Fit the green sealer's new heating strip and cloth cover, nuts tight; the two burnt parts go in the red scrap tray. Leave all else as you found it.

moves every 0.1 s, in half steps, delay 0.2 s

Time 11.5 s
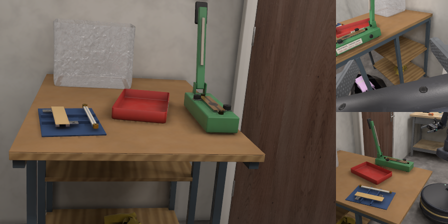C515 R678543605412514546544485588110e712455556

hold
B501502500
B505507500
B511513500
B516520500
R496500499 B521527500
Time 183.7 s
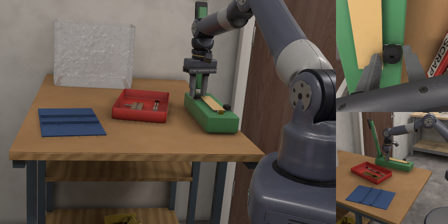C515 R535580613500600500425500434034e563491538

R500500498500382500500
R500498498500384500500
R500498498500382498500
R500498498500380498500
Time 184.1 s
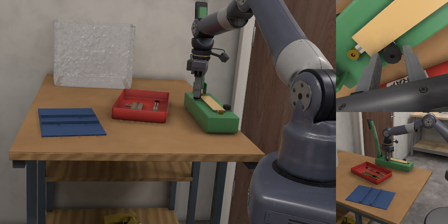C515 R535580613500600500504500400034e563491538

R500498498500382500500
R502498499500384500500
R502498499500386500500
R500498498500384500500
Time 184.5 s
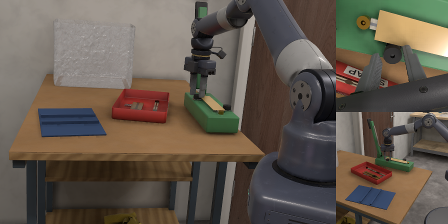C515 R535580612500600500587500451034e563491538

R500498500500408500500
R500498498500456500500
R500500498
hold
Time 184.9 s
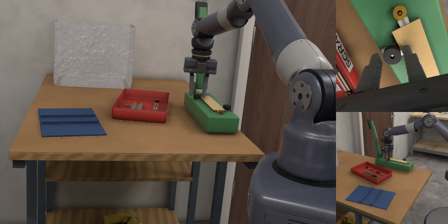C515 R535580613500600500599500511034e563491538

hold
R500498498500500500466
hold
hold
hold
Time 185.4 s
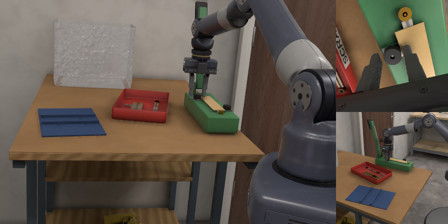C515 R535580613500600500599500513027e563491538

hold
hold
R500498498500528500500
R500498498500574500500
R500498498500606500500
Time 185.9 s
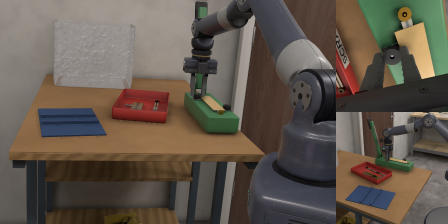C515 R535580613500600500600500504026e563491538

R500498498502618500500
R499498498502616500500
R499498498502616500500
R498498500501618502500
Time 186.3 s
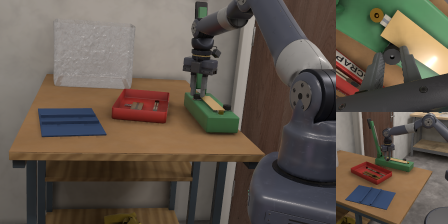C515 R535580612501600500569499428026e563491538

R498498500501620502500
R498498500501618502500
R498498500502618500500
R498498500502620500500
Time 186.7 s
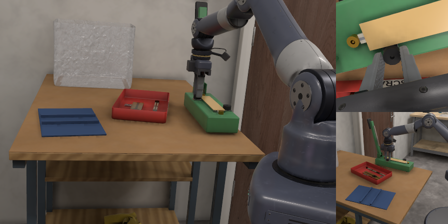C515 R535580612500600499499499400026e563491538

R498498500502620500500
R498498501504616501500
R498498501504618501500
R500498502502618500500
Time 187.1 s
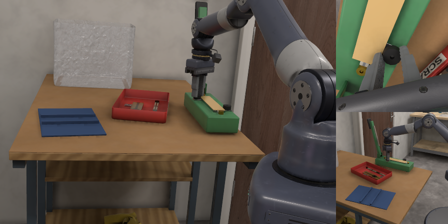C515 R535580612500600499421499439026e563491538

R500498502502618500500
R500498502502616499500
R500498502502618499500
R500498502502618500500
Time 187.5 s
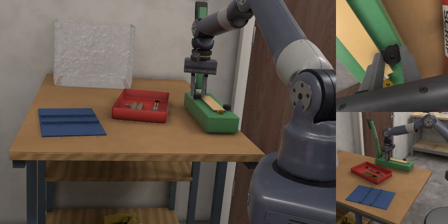C515 R535580612500600499403500524026e563491538

R500498502502618500500
R500498500502616500500
R502498500502618500500
R502498500502620500500
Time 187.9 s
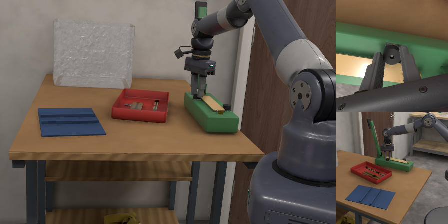C515 R535580612500600499457501591026e563491538

R502498500502616500500
R502498500502618499500
R500498500502620499500
R500498500502592499500
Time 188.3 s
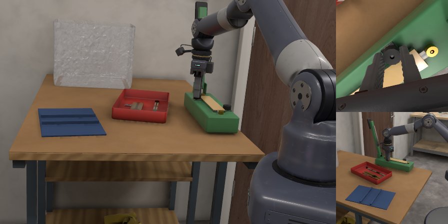C515 R535580612500600499544501590026e563491538

R500498498502544500500
hold
hold
R500498498500500498510
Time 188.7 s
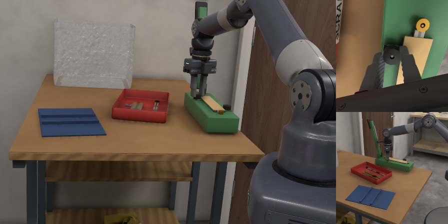C515 R535580613499600500584501555026e563491538

R500498498500500498508
hold
hold
R502498499500492500500
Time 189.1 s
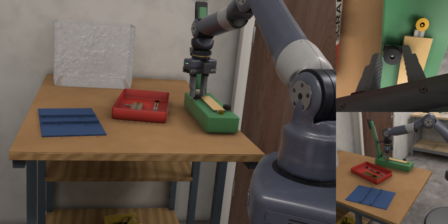C515 R535580612500600500584500554034e563491538

R502498499500456500500
R500498500500418500500
R500498498500402500500
R500500498500400500500
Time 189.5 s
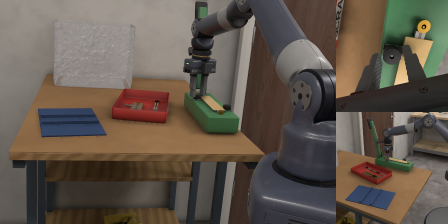C515 R535580613500600500569500573034e563491538

R500498498500396500500
R500498498500398500500
R500498498500396500500
R500498498500396500500
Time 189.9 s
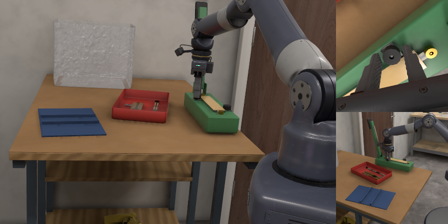C515 R535580613500600500499500600034e563491538

R500498498500398500500
R502498499498400500500
R502498499498398500500
R500500498500398500500
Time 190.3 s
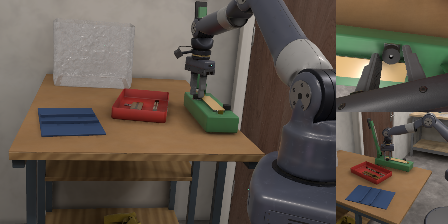C515 R535580612500600500422500562034e563491538

R500500498500398500500
R500498498500406500500
R500498498500442500500
R500498498500478500500
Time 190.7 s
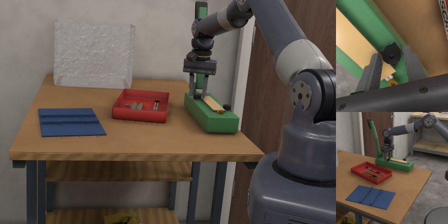C515 R535580612500600500400500500034e563491538

hold
hold
R500498498500502500466
hold
hold
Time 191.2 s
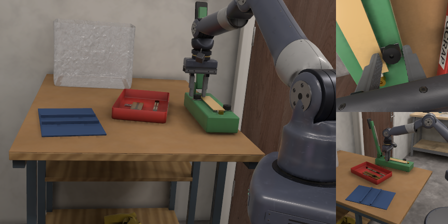C515 R535580612500600500402500482034e563491538

hold
R500498500500508500500
R500498500500548500500
R500498500502590500500
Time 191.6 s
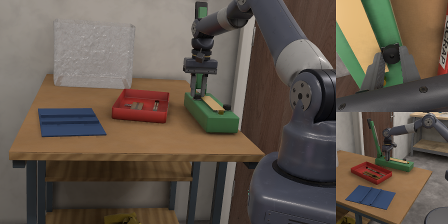C515 R535580612500600499401500483024e563491538

R500498500502612500500
R500498500502616500500
R500498500502616500500
R498498500502614500500
